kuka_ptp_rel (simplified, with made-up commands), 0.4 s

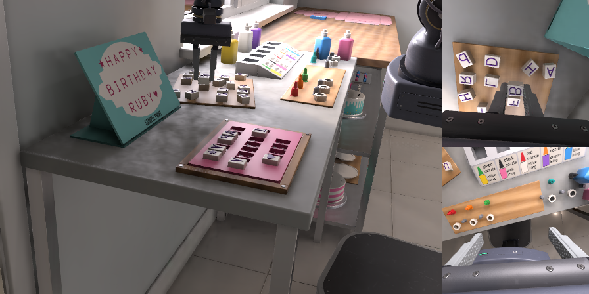R joints -27 13 4 105 -19 73 38, 365 -96 269, 0 0 -100, 0 -100 0, 110. L joints -8 49 -32 82 5 49 100, 538 317 55, 0 0 -100, 89 47 0, 25. Torso joints 491. Camera 16 1236 322, 42 -82 -39, -88 -48 6

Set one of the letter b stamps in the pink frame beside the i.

L: PTP_REL {A1 1.47, A2 -8.78, A3 -1.24, A4 9.44, A5 -3.00, A6 -2.53, A7 -7.52}
L: GRIP(15.8)
